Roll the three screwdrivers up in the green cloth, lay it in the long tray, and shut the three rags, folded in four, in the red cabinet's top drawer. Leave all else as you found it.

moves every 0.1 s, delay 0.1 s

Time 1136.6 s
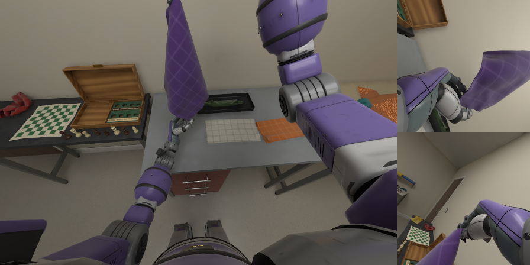C555 R485518364436574519428433520000t516548624i528550626m507552626r490543556e561551309 L489611349581460542547501412025t515474624i524433625m506433625r490460566e454605240 E495555

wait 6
Lt500496500i500503500m500504500
Li500504500
Lt500496500m500504500
Lt500497500i500504500m500504500
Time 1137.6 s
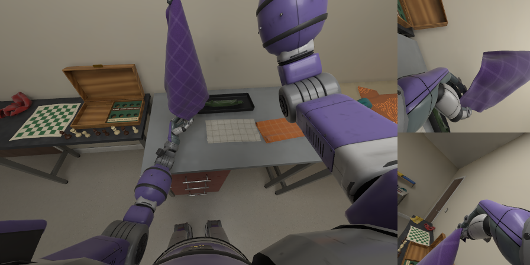C555 R485518364436574519428433520000t516548624i528550626m507552626r490543556e561551309 L489611349581460542547501412019t515471624i524436625m506437625r490460566e454605240 E495555

Lt500497500i500504500m500504500
Lt500497500i500504500m500504500
Lt500497500i500504500m500504500
Lt500497500i500504500m500504500
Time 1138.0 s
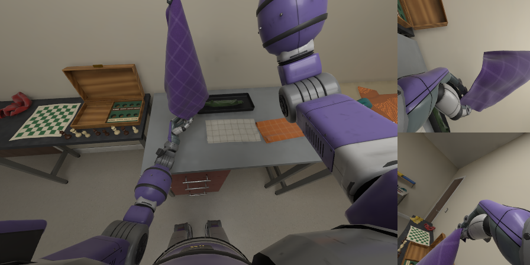C555 R485518364436574519428433520000t516548624i528550626m507552626r490543556e561551309 L489611349581460542547501412011t515467624i524441625m506441625r490460566e454605240 E495555

Lt500497500i500504500m500504500
Lt500497500i500504500m500504500
Lt500497500i500505500m500504500
Lt500496500i500505500m500504500
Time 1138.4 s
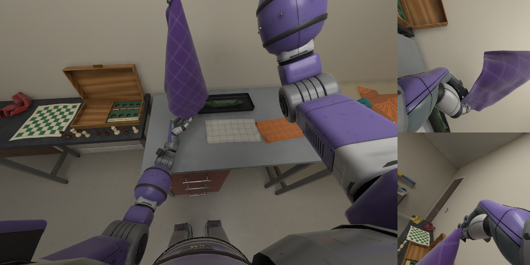C555 R485518364436574519428433520000t516548624i528550626m507552626r490543556e561551309 L489611349581460542547501412002t515463624i524446625m506447625r490460566e454605240 E495555

Li500505500m500505500
Lt500496500i499505499m500505500
Lt500494500
Lt500495499m500503498
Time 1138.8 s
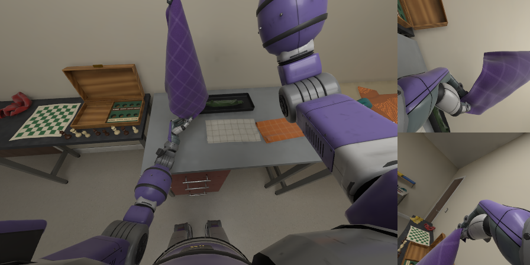C555 R485518364436574519428433520000t516548624i528550626m507552626r490543556e561551309 L489611349581460542547501412000t515463625i524450626m506450627r490460566e454605240 E495555

Lt501483494i497509497m499509495r500500499
Lt503473488i495514494m498514492r500500497
Lt503468485i495516493m498517490
Lr500500497
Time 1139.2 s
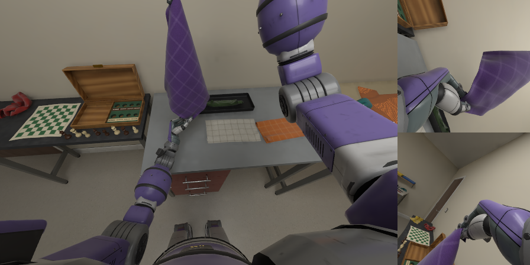C555 R485518364436574519428433520000t516548624i528550626m507552626r490543556e561551309 L489611349581460542547501412000t515462625i521450626m508449626r490460564e454605240 E495555

Lr500500497
Li498516493
Lr500500497
hold
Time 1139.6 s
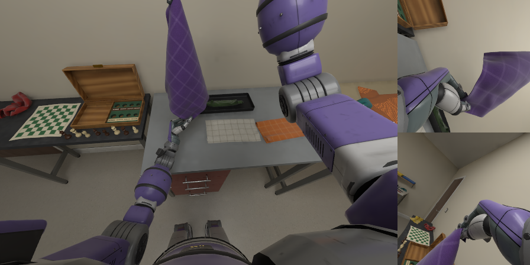C555 R485518364436574519428433520000t516548624i528550626m507552626r490543556e561551309 L489611349581460542547501412000t516462625i522451625m506451626r490460560e454605240 E495555

Lr500499497
hold
hold
Lr500499499
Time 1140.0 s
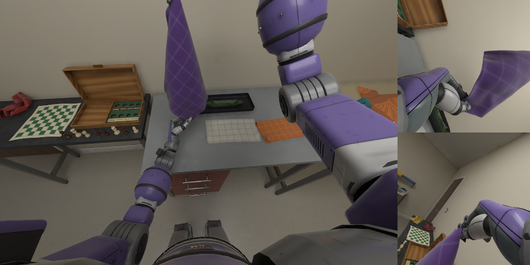C555 R485518364436574519428433520000t516548624i528550626m507552626r490543556e561551309 L489611349581460542547501412000t516462625i522451625m506451626r490459557e454605240 E495555

hold
Lr499499499
hold
R503501500 L499498500501500501500
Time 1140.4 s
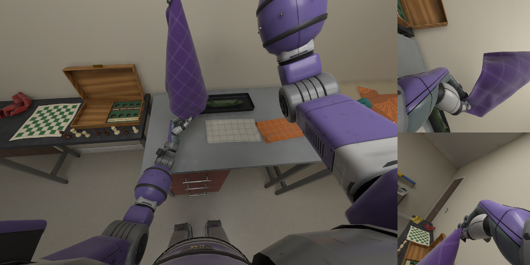C555 R485518364436574519428433520000t516548624i528550626m507552626r490543556e561551309 L489611349581460542547501412000t516462625i522451625m506451626r490457556e454605240 E495555

R507502500 L496494500502500505500e497500498
R512504501 L492490500504501510500e492501497
R515505501 L489486500506501513500e484500497
R517508501 L488484499506501515500
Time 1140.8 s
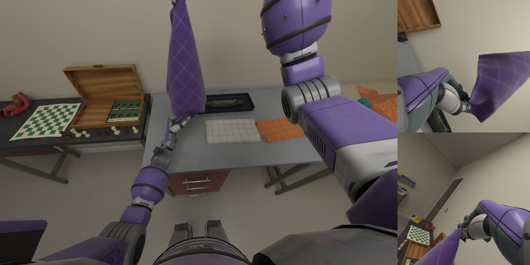C555 R489520364436574519429433520000t516548624i528550626m507552626r490543556e563552309 L487608349585467540545509411000t516462625i522451625m506451626r489457556e452605240 E495555

R519506501 L488481500507502516500
R519509502 L488483499507502516500
R519509502 L488482500507501515500
R519510501 L488481500506501515500
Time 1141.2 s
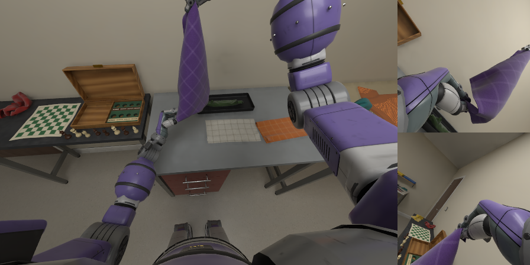C555 R496523365436574519429433520000t516548624i528550626m507552626r490543556e567554307 L482601349592483536539528412000t516462625i522451625m506451626r489457556e442604239 E495555

R519510501500501500500 L488480501506502515500e475495502
R520512502499502499500 L487480501507502515500e476494504
R521513502499502499500 L487479502507501515500
R521514501500502500500 L486477503507501516500
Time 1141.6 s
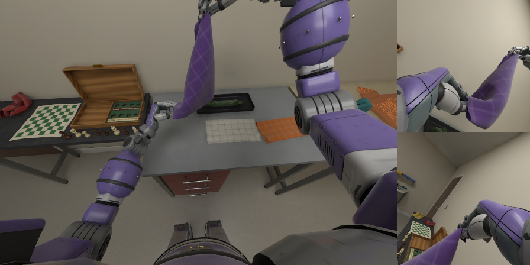C555 R505527365436575519429434522000t516548624i528550626m507552626r490543556e572557304 L477594349594501533530544415000t516462625i522451625m506451626r489457556e431602240 E495555

R521516501500502500500 L486477504507502516500
R521517501500503499500 L487477504507502515500
R521517501 L488477505506501515500
R521517502499502499500 L489477505506501515500
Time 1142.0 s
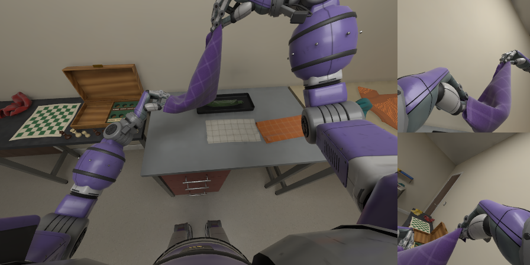C555 R514534366438575522429434524000t516548624i528550626m507552626r490543556e577562300 L471585350593519532516557420000t516461625i522451625m506451626r489457556e418596244 E495555

R519517502499502500500 L490477505507502516500
R517517501500503500500 L493479504507502516500
R516517501500502499500 L495479504506501515500
R515516500500502499500 L497479503506501515500
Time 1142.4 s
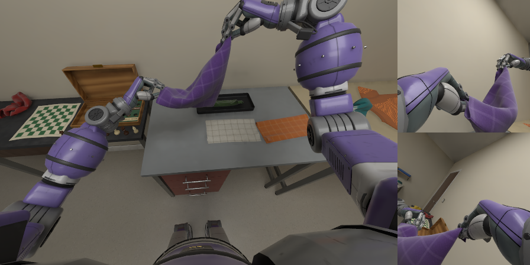C555 R522542366438575524430434527000t516548624i528550626m507552626r490543556e582565295 L467576352587537533500567426000t516461625i522451625m506451626r489457556e406587249 E495555

R514516500500502499500 L498480503507502515500e476470513
R513517500500502500500 L498480504507502515500e478469513
R513517500500502500500 L498480504506501516500e481470513
R513518499499502499500 L498481503506501516500e483472512
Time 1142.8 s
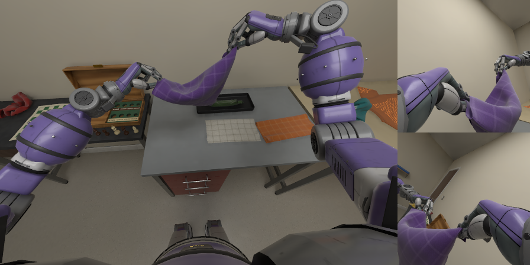C555 R528549367439576525430434529000t515548624i528550626m507552626r490543556e584569291 L466568354578552536483572433000t516461625i522451625m506451626r489457556e396576255 E495555

R513517499499502499500 L499480503507502516500e485472512
R512517499500502500500 L499481503507502515500
R511518498500502500500 L499481503507501515500
R510517498500502499500 L500482502506501515500
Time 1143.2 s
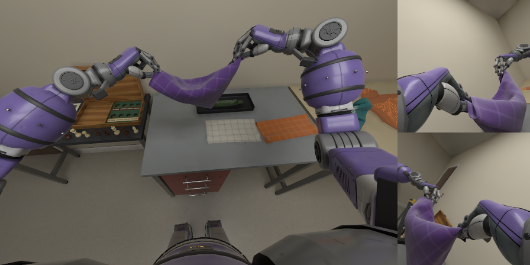C555 R533556366441576527431435531000t516548624i528550626m507552626r490543556e587572287 L465560356565565540465572441000t516461625i522451625m506451626r489457556e389564260 E495555

R509517498500502499500 L501482502506501516500
R508516498 L501485503506501514500
R506513498500501500500 L501488503505501511500
R503508499500501500500 L500493501502501507500
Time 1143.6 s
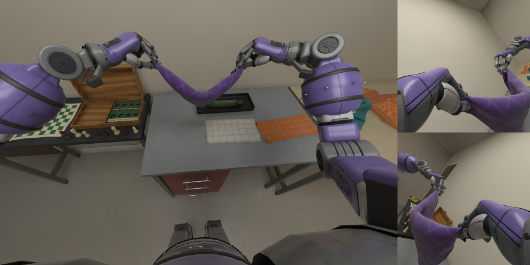C555 R537563365442576528431436533000t516548624i528550626m507552626r490543556e588575282 L465554357551573546449568447000t516461625i522451625m506451626r489457556e387555264 E495555

L500496500
hold
hold
hold
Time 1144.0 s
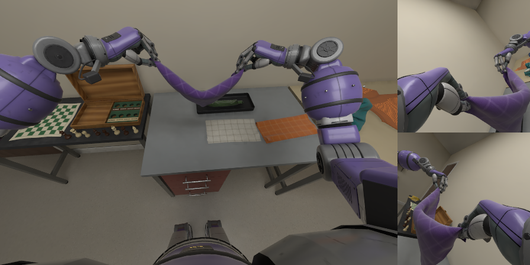C555 R537565365442576528431436533000t516548624i528550626m507552626r490543556e589576281 L465552357547575546446566448000t516461625i522451625m506451626r489457556e388554265 E495555

hold
hold
hold
hold
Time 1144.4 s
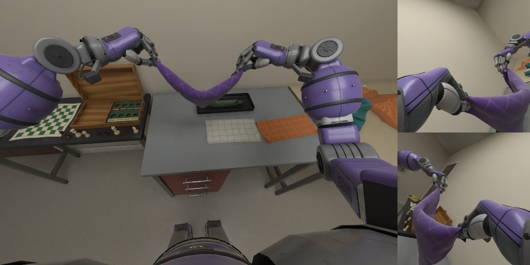C555 R537565365442577528431436533000t516548624i528550626m507552626r490543556e589576281 L465552357548575546446566448000t516461625i522451625m506451626r489457556e388554265 E495555

R501500500
hold
hold
hold
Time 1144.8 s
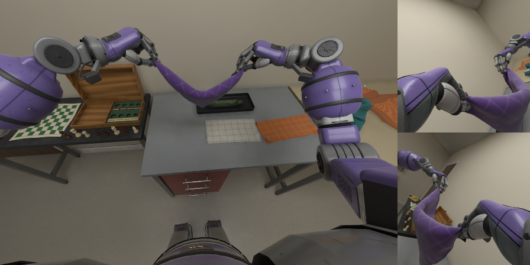C555 R538565365442576528431436533000t516548624i528550626m507552626r490543556e589576281 L465552357548575546446566448000t516461625i522451625m506451626r489457556e388554265 E495555

hold
hold
hold
hold
